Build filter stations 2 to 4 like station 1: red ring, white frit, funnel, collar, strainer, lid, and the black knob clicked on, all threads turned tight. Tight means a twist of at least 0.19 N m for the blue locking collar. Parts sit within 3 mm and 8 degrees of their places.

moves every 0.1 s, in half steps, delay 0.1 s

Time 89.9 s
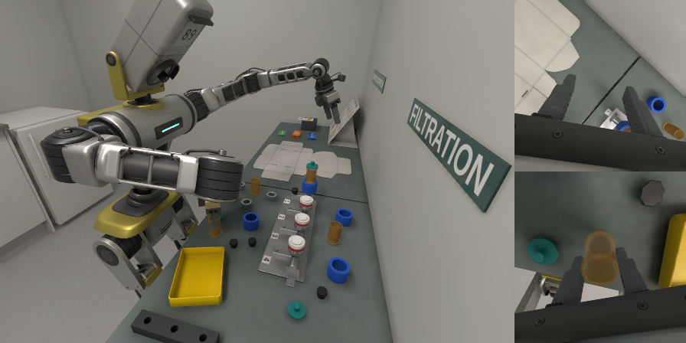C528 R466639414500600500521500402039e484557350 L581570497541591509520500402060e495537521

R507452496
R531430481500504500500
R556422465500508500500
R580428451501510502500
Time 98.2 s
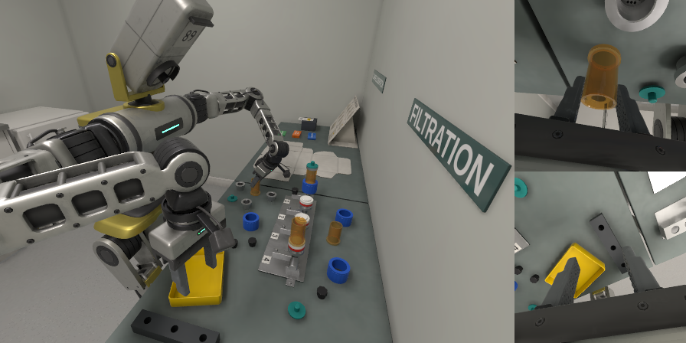C528 R477592323500600500446500416055e413543288 L500635481458587527447500415039e494553524

L514408483500496500500
L527404467501490502500e513468486
L543414449501484502500
L559434433501480502500
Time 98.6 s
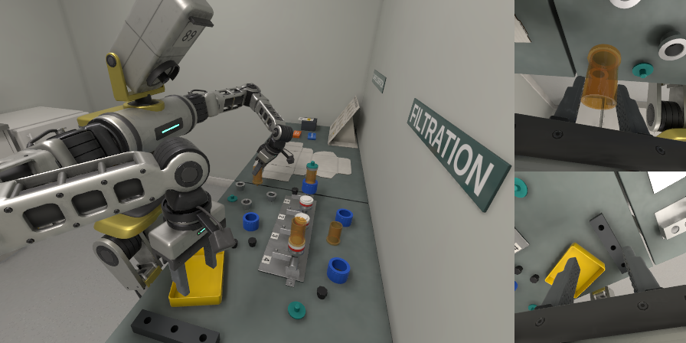C528 R476591323500600500446500416055e413543288 L504616476456587524451500413039e496547522

L567454422500478500500
L574468414500476500500
L577476412500474500500
L577480412500474500500
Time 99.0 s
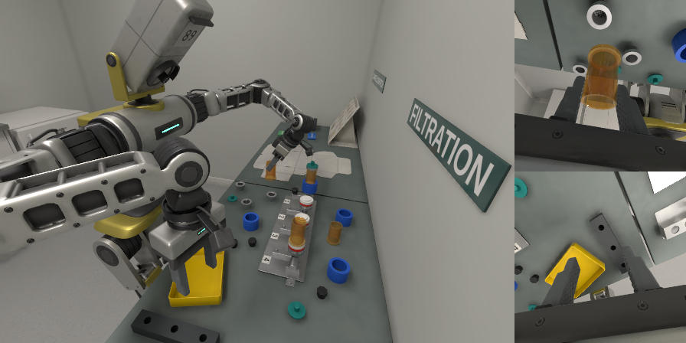C528 R476592323500600500446500416055e413543288 L517607462453586518464500407039e505544511

L575482413499474498500
L574484414499474498500
L571488417501474497500e531498407
L562498429501478497500e525502413
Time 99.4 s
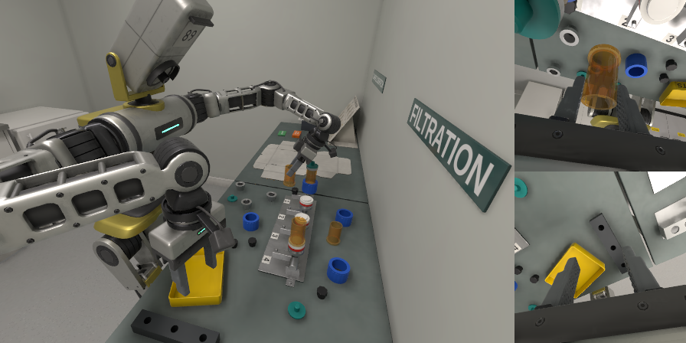C528 R476592323500600500446500416055e413542288 L535603441450586508485500401039e517543488

L550510445499484498500
L532520466500490500500
R500500500 L516524487
L505516497499498498500
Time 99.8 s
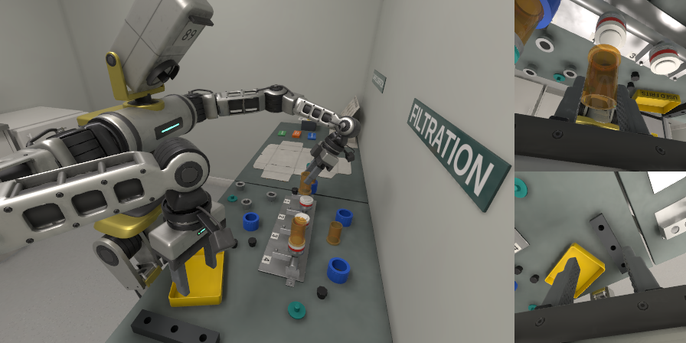C528 R476592323500600500446500416055e413542288 L544604431450586503495500400039e519545478

hold
hold
hold
L503504501
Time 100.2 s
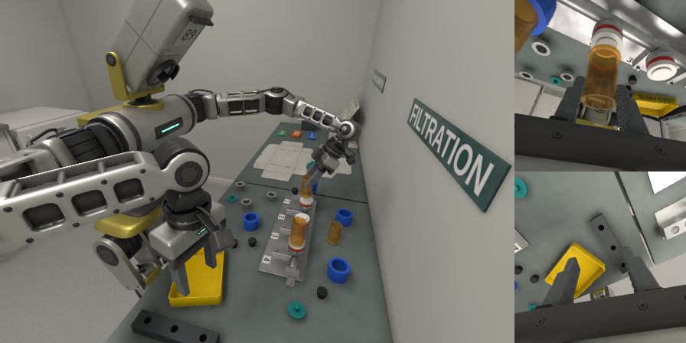C528 R476592323500600500446500416055e413542288 L545606431450587502496500400039e519546477

L504506500
L504508500
L504508498
L502510499
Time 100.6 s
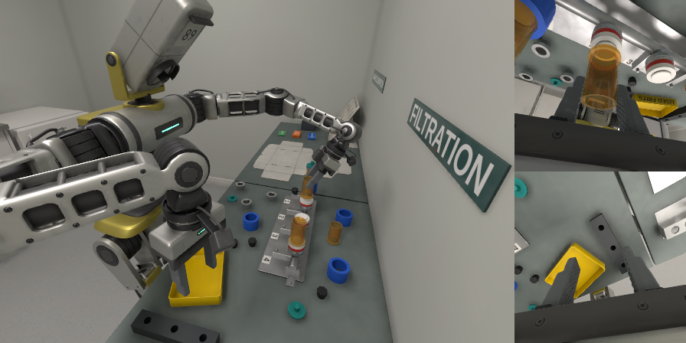C528 R476592323500600500446500416055e413542288 L545607431450587502496500400039e519547476

L502512499
L501514502
L500514500
hold
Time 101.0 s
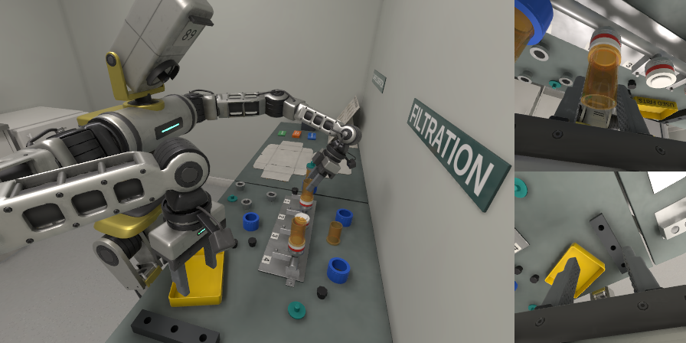C528 R476592323500600500446500416055e413542288 L546610431450587502496500400039e519549476

L500502500
hold
hold
L500500500500500500516
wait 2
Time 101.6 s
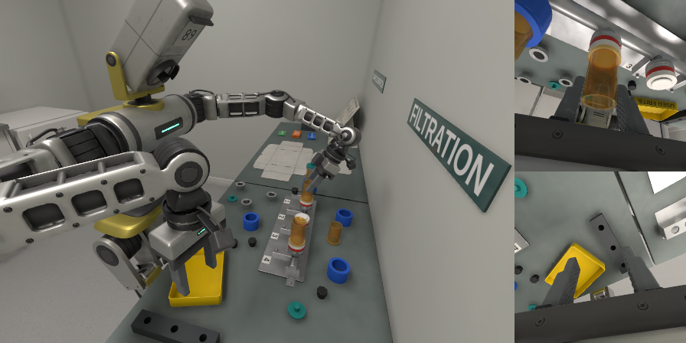C528 R476592323500600500446500416055e413542288 L546611431450587502496500400054e519549476

hold
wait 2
L511484499
L523466496501500497500
L536454487501504490500
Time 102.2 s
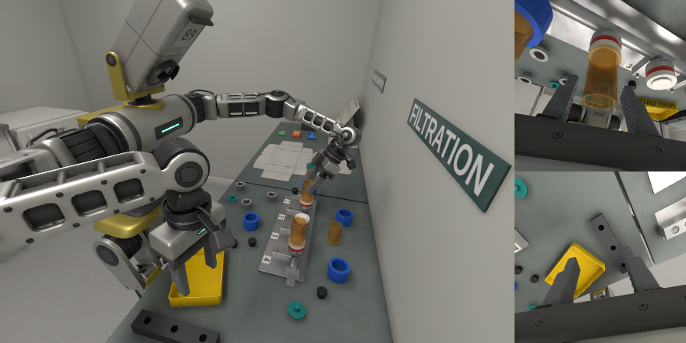C528 R476592323500600500446500416055e413542288 L547609431450587502496500400055e519548474

L547456477499508482500
L553478459496512468500
L553506448494516455503
L547530440492520448500
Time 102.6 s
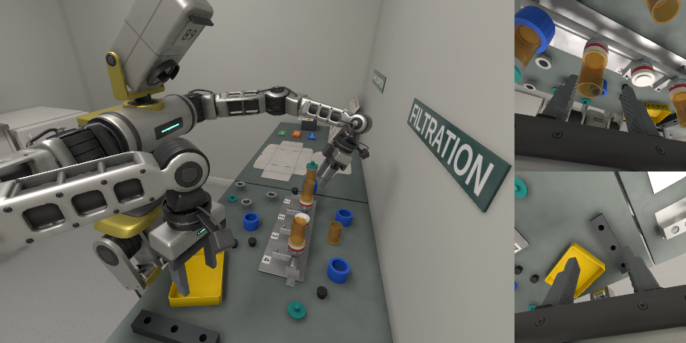C528 R476592323500600500446500416055e413542288 L556602426462593503491500400055e519544468

L540548437491520446500
L535560440488518449500
L530566447489516456500
L520568462492512468500
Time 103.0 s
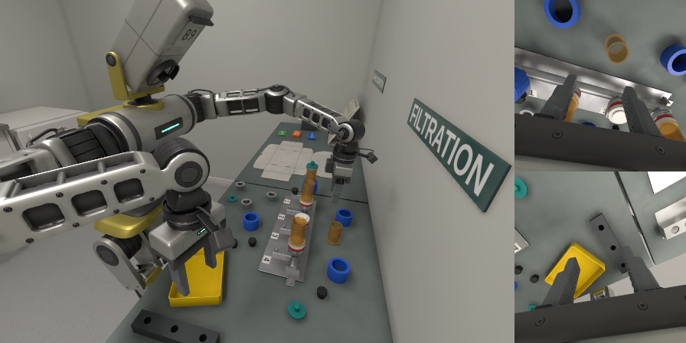C528 R476592323500600500446500416055e413542288 L565611413499600500477500403058e519544467

L511566474493508479500
L507552487494504489500
L503536496
L500518500
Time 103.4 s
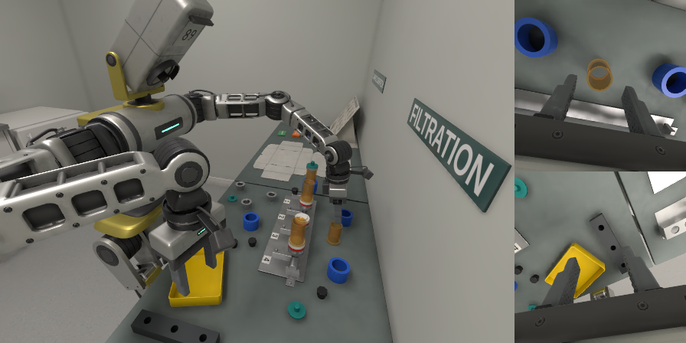C528 R477592323500600500446500416055e413542288 L568624407516599495470500405058e520550466

Le500494496
L500500500
hold
L500502500
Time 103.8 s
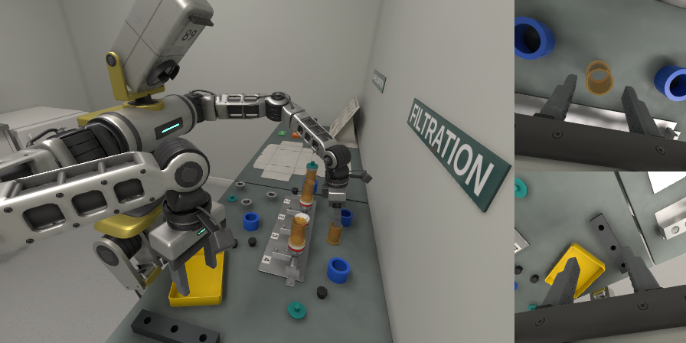C528 R476592323500600500446500416055e413542288 L568626407517598495470500405058e520549466

L500518500
L500534500
L500546500
L500548500
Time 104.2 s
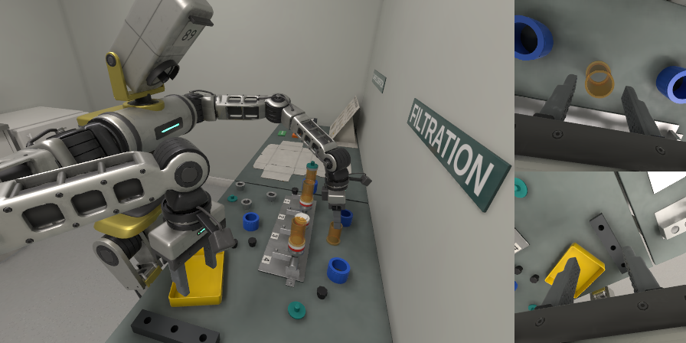C528 R476592323500600500446500416055e413542288 L568629407516599495470500405058e520551465

L500540500
L500526500
L500512500
hold
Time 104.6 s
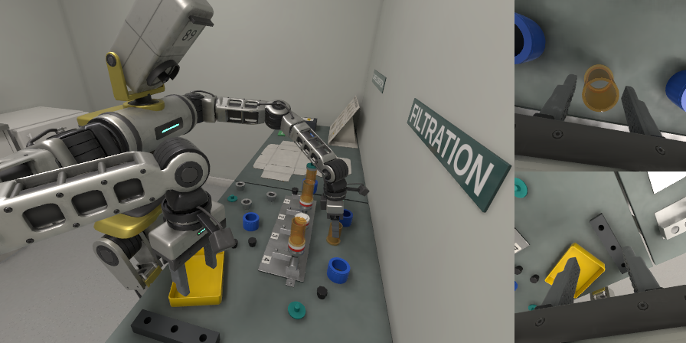C528 R477592323500600500446500416055e413542288 L568638407516599495470500404058e520556463

hold
L500500500500500500475
hold
hold
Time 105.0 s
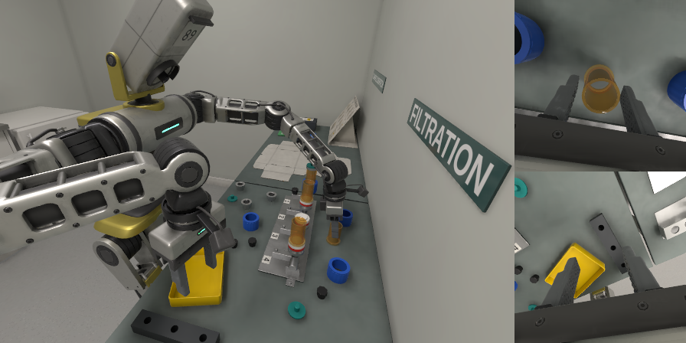C528 R476592323500600500446500416055e413542288 L568638407516599495470500405039e520556463

hold
L500500500500500500494
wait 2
L500480500
L500456500
L496424500
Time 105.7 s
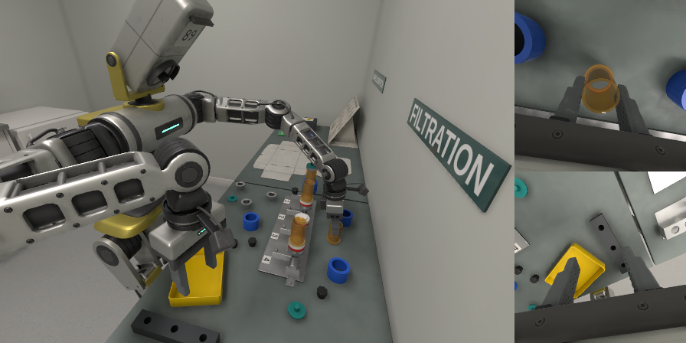C528 R477592323500600500446500416055e413542288 L568634407516598495470500405039e520554464

L490406499
L477396499
L461398499
L440416499
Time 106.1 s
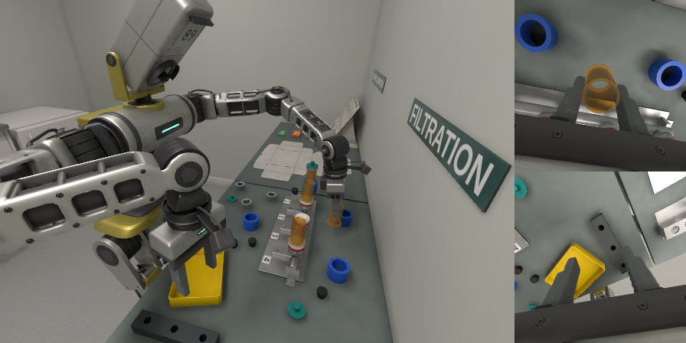C528 R477592323500600500446500416055e413542288 L565616407517598495470500405039e519545468

L422440500
L408470498
L402490497e492472518
L414502497e492476511
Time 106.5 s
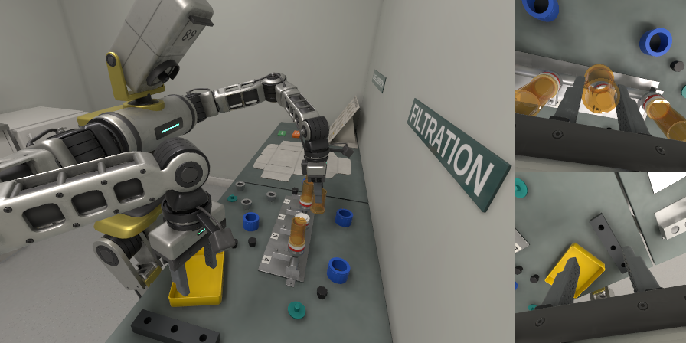C528 R476592323500600500446500416055e413542288 L548605406517598495470500405039e517535475

L433506498
L459510500
L479512500
hold
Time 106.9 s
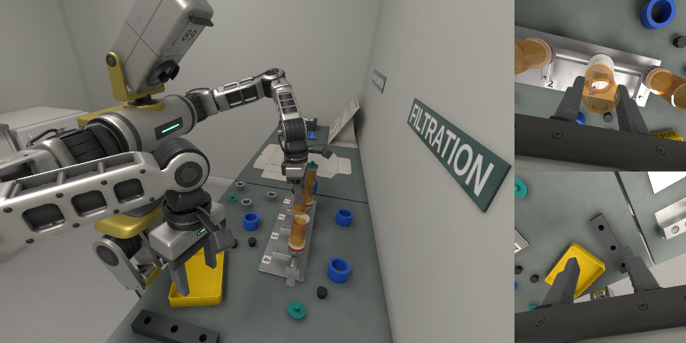C528 R476592323500600500446500416055e413543288 L535606406517598495470500404039e516531477

hold
L500500500
hold
L502500499
L510502497
L516506496
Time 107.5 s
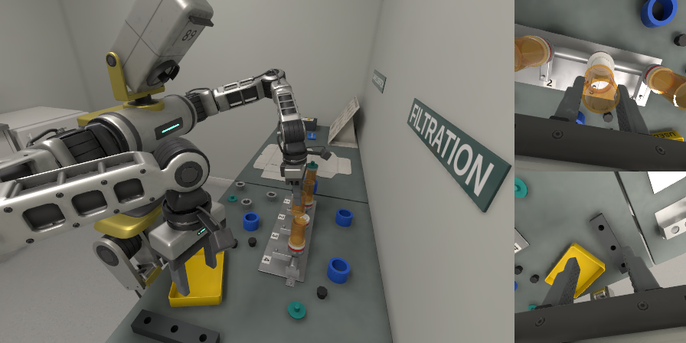C528 R476592323500600500446500416055e413542288 L535607406516599495470500405039e516532477

L518508495
L513510495
L507510496
L504510498
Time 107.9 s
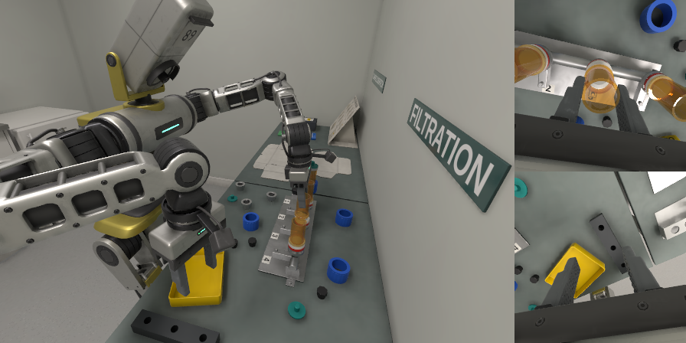C528 R476592323500600500446500416055e413542288 L538609405516599495470500405039e517533475

L502512499
L500514500
hold
hold
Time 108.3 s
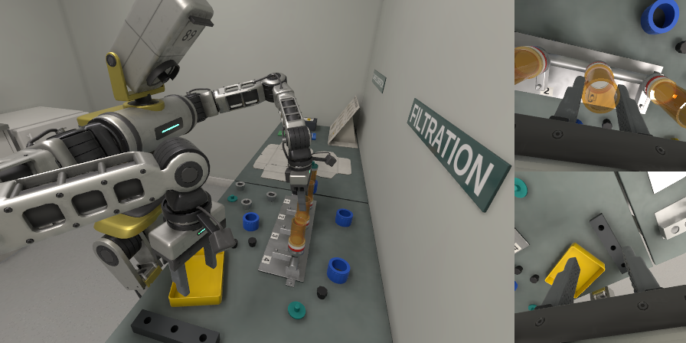C528 R476592323500600500446500416055e413542288 L539611404516599495470500404039e517534475

L500500500
hold
L501500502500500500516
hold
L500500500
hold
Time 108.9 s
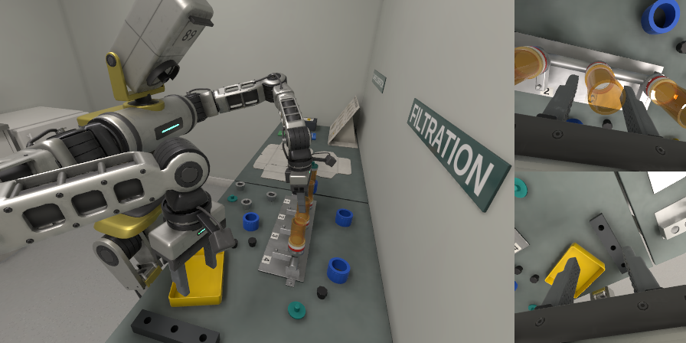C528 R476592323500600500446500416055e413542288 L539611405516599495470500405055e517535475

hold
hold
L500480500
L503458501
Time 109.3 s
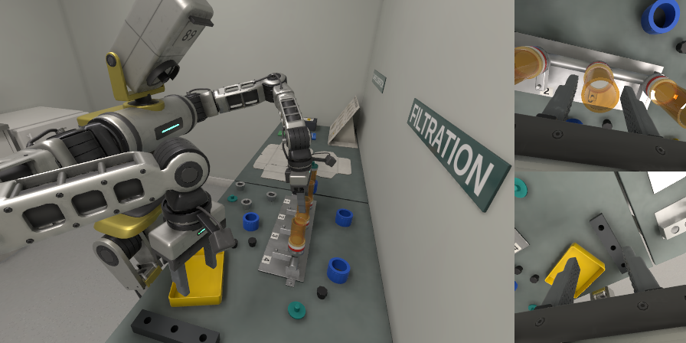C528 R476592323500600500446500416055e413543288 L539611405516599495470500405055e517535475

L510434506499498498500
L518426513499494498500
L534444520501488497500
L549476528500482496500
